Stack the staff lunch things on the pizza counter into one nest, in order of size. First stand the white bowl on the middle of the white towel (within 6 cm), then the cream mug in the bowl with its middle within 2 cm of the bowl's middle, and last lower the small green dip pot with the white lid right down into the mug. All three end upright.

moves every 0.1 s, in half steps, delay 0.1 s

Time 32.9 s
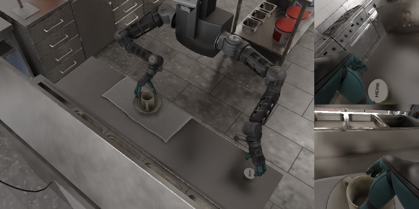C552 R474865557518587453406500465093t515493624i522600626m504600625r487600622e433840660 L613878434500600500465500594084t514503625i521404625m504404625r487403622e650815536

R440448550500510500500 L503554496
R424462549500512500500 L499544498
R416474547500514500500 L500534500
R413482546501516502500 L500518500
R412486547501516502500
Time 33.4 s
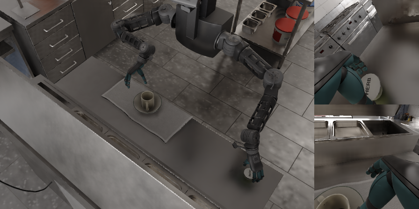C552 R456856569513586451403500475093t515493624i522600626m504600625r487600622e428833678 L614888434500600500465500594084t514503625i521404625m504404625r487403622e648818535

R411486545500514500500
R411488545500514500500 L500500500
R411488545500516500500
R413488546500516500500
R419486543500512500500
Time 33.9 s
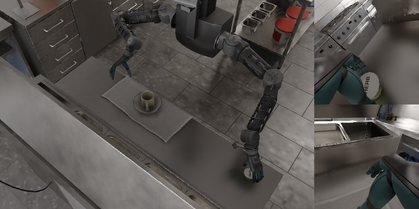C552 R432852581506587450401500489093t515493624i522600626m504600625r487600622e428828696 L614889434500600500465500594084t514503625i521404625m504404625r487403622e648818535

R427488537500510500500
R439490530
R453494523
R473496514
R491498505
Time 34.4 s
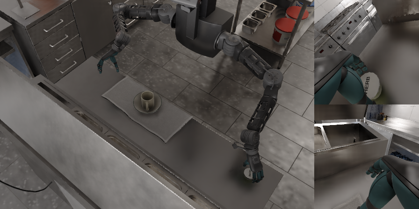C552 R415850589503587450400500494093t515493624i522600626m504600625r487600622e430824706 L614889434500600500465500594084t514503625i521404625m504404625r487403622e648818535

hold
hold
hold
L500502500t501497500i500505500m500505500r500504500
L501502497
Lt500497500i500505500m500505500r500504500
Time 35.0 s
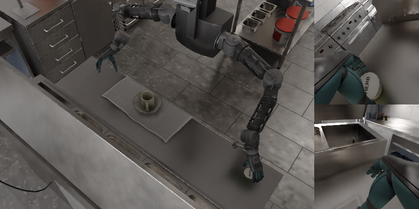C552 R415850590503587450400500494093t515493624i522600626m504600625r487600622e430824706 L614889434500600500465500594080t515501625i521406625m504406625r487406622e648818535

Lt500497500i500505500m500505500r500504500
Lt500497500i500506500m500505500r500504500
Li500505500m500505500r500505500
Lt500497500i500505500m500505500r500505500
Li500505500m500505500r500505500
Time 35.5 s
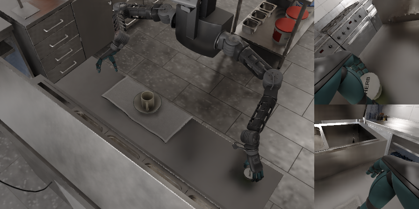C552 R415849589503587450400500494093t515493624i522600626m504600625r487600622e430824706 L614889433500600500465500594068t515497625i521414625m504414626r487412622e648818535

Lt500498500i500505500m500505500r500505500
Lt500497500i500505500m500505500r500505500
Li500505500m500505500r500505500
L500498500t500502500i500501500m500502500r500505500
L500480500t500497500i500501500r500506500
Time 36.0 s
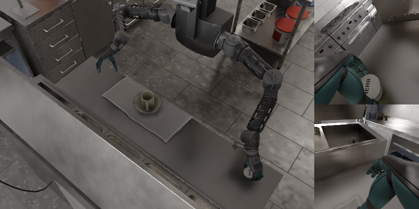C552 R415849589503587450400500494093t515493624i522600626m504600625r487600622e430824706 L614889433500600500465500594060t515495625i521421625m504421626r487420622e648818535

L500460500t500491500i500503500m500501499
L500440500t500487500i500506500m500502499
L497428504t500489500i500506499
L478426518t500489499i500508499m500505499r500502500
L454432538500504500500m500506499
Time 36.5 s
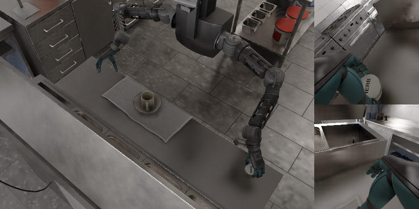C552 R415849589503587450400500494093t515493624i522600626m504600625r487600622e430824706 L613875434500600500465500594057t515493625i521421625m504420625r487425622e651815537

L436452554500510500500i499508499
L425474564500516500500t501489500
L421486569502520499500
L418492568502522499500
Re498500501 L418492568500524500500e504492503
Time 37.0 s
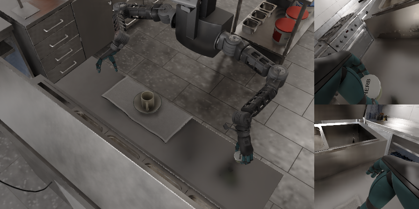C552 R415850590503587450400500494093t515493624i522600626m504600625r487600622e430824706 L593866452500600500479500598057t515493624i521422625m503421625r488427622e654814540

L418492568500526500500
L420490567501526502500
L421494569503526501500
L420492567502526499500
L418492568500528500500
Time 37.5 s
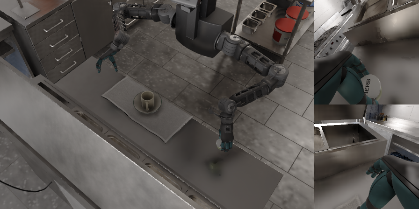C552 R415849590503587450400500494093t515493624i522600626m504600625r487600622e430824706 L573864468500600500501500600057t515493624i521422625m503421625r488427622e653813539

L418492568500528500500
L421492569500528500500
L420492567501528502500e473492483
L420490567501528502500e466488479
L418490568500528500500e463490477
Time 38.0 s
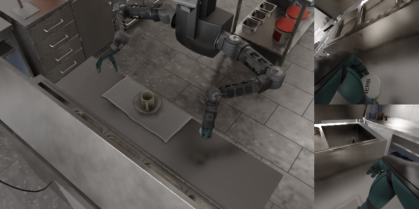C552 R415849590503587450400500494093t515493624i522600626m504600625r487600622e430824706 L552861487500600499526501596057t515493624i521422625m503421625r487427622e647812534

L418492568502530499500e456488476
L420494567502528499500
L420490567500528500500
L419490570500528500500
L419492570501526502500
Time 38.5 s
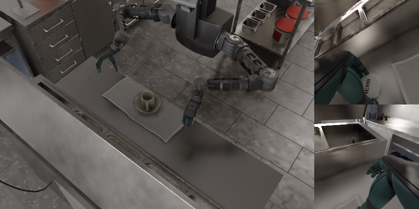C552 R415849589503587450400500494093t515493624i522600626m504600625r487600622e430824706 L530859505501600499551500586057t515493624i521422625m503421625r487427622e633809527

L420494567501524502500e435484480
L420492567500524500500
L420490567500524500500
L420490567500522500500t499489500m501504500
L420492567500520500500
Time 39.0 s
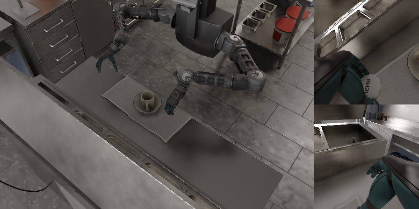C552 R415849589503587450400500494093t515493624i522600626m504600625r487600622e430824706 L508857524500600500569500572057t515493624i521422625m504421625r487427622e614806523

L422492566500516500500e418486496
L428494561501510502500e421484501
L436492554
L448494543
L461496534
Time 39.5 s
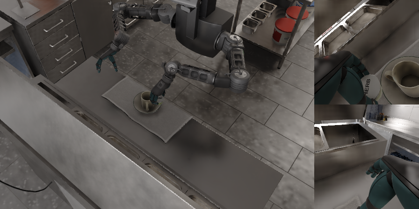C552 R415850589503587450400500494093t515493624i522600626m504600625r487600622e430824706 L489855540500600500576500565057t514493625i521422625m504421626r487427622e593803523

L478498518
hold
Lt501488500m500504499
hold
L497500504
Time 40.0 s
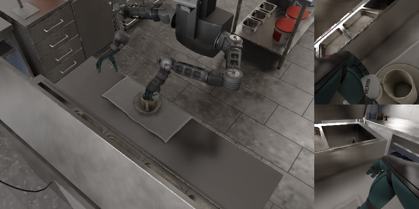C552 R415850589503587450400500494093t515493624i522600626m504600625r487600622e430824706 L485855543500600500576500565057t514493625i521422625m504421626r487427622e589803524

L486500516
L474502532
L463508545
L458518549e443496517
L468534537e455508513
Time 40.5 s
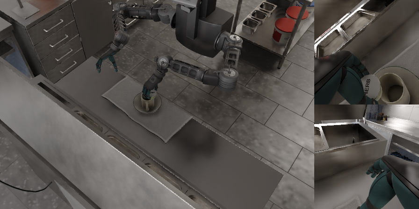C552 R415850589503587450400500494093t515493624i522600626m504600625r487600622e430824706 L479856551500600500576500565057t515493625i521422625m504421626r487427622e579803526

L483546520e474516507
L497546506e489522501
L500534500e496516500
L499518498e500506500
Le502502499
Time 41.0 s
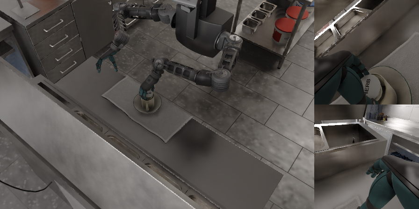C552 R415850589503587450400500494093t515493624i522600626m504600625r487600622e430824706 L476866555500600500576500565057t515493625i521422625m504421626r487427622e576807527

hold
Lt502489500
Lt501491500i500505500m500503499
Lt500497500i500502500m500501500
Lt499501500i500499500m500499500r500499500
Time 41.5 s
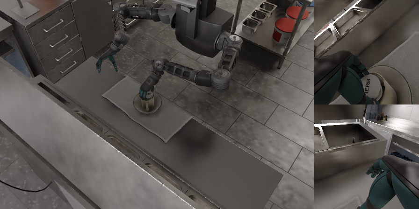C552 R415850589503587450400500494093t515493624i522600626m504600625r487600622e430824706 L476867555500600500576500565057t516493625i521422625m504421625r487427622e576807527

Lt499503500i500497500m500497500r500496500
Lt499505500i500495500m500495500r500494500
Lt500508500i500487500m500487500r500482500
Lt500504500i500489500m500490500
Lt500499500i500493500
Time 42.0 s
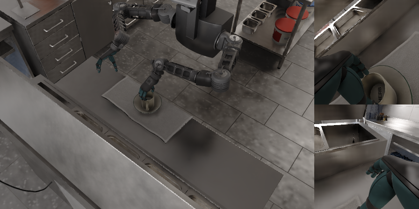C552 R415849589503587450400500494093t515493624i522600626m504600625r487600622e430824706 L476866555500600500576500565075t515501625i521412626m504411626r487414622e576807527

L500496500i500499500
L502480499
L502462495504500503500
L501454486512500510500
L504452478517500516500
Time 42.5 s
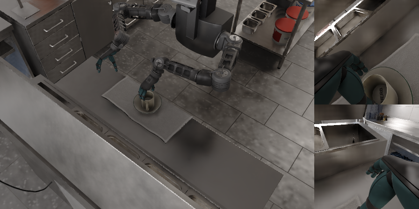C552 R415849590503587450400500494093t515493624i522600626m504600625r487600622e430824706 L476861554498600502576500565076t515499625i521408626m504408626r487408622e579806526

L506454472524500519500
L506456468526502523500
L506460465526500523500
L506462465524500519500
L506466468520500517500
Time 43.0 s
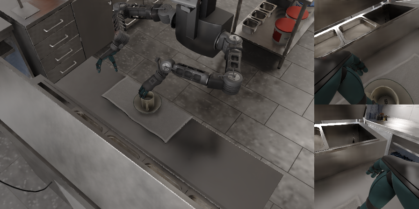C552 R415850589503587450400500494093t515493624i522600626m504600625r487600622e430824706 L477849547480595523576500565076t515499625i521408626m504408626r487408622e594809522

L503472471515500515500e537502496
L501484481508500507500e521500498
L501492493e504496500
L500500500500500500500
hold
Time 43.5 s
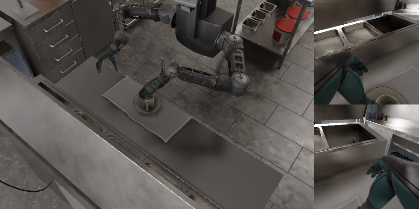C552 R415850589503587450400500494093t515493624i522600626m504600625r487600622e430824706 L477844542473591532576500565076t515499625i521408626m504408626r487408622e599810522

hold
hold
hold
hold
hold
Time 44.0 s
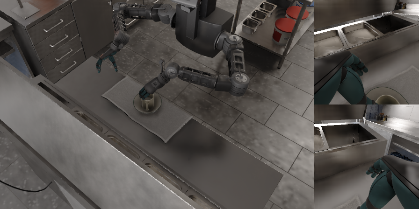C552 R415849589503587450400500494093t515493624i522600626m504600625r487600622e430824706 L477844542472591532576500565076t515499625i521408626m504408626r487408622e599810522

hold
hold
hold
hold
hold
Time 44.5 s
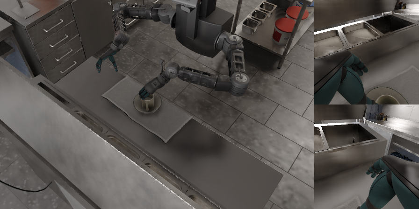C552 R415849589503587450400500494093t515493624i522600626m504600625r487600622e430824706 L477844542472591532576500565076t515499625i521408626m504408626r487408622e599810522

done
